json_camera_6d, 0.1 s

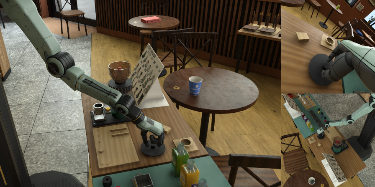R 61 241 1306, 1 87 48, 100 1 -5, 20, tips 19 29 149, 20 84 150, 8 52 89, -13 48 79. Base. Camera 1680, -1 -87 -49
{"arm": {"position": [0.061, 0.241, 1.306], "rotation": [0.051, -0.484, 0.873, 0.999, 0.015, -0.050], "gripper": 0.020, "thumb": [0.019, 0.029, 0.149], "index": [0.020, 0.084, 0.150], "middle": [0.008, 0.052, 0.089], "ring": [-0.013, 0.048, 0.079]}, "base": [0.000, 0.000, 0.000]}

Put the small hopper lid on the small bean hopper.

{"arm": {"position": [0.060, 0.246, 1.308], "rotation": [0.052, -0.483, 0.874, 0.999, 0.012, -0.052], "gripper": 0.020, "thumb": [0.019, 0.028, 0.149], "index": [0.020, 0.084, 0.150], "middle": [0.008, 0.052, 0.090], "ring": [-0.013, 0.048, 0.079]}, "base": [0.000, 0.000, -0.001]}
